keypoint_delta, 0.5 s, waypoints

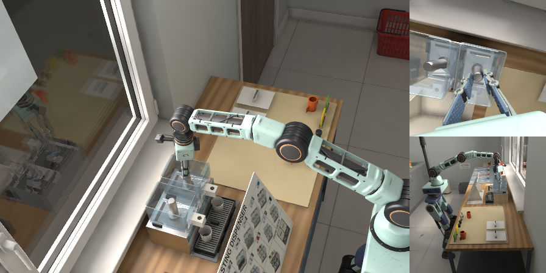R -183 1349 1029, -9 100 4, -11 -5 99, 29. Base. Camera 1583, -6 75 66, 100 8 0

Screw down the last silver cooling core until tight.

R500501500458495521541505476 B500500500
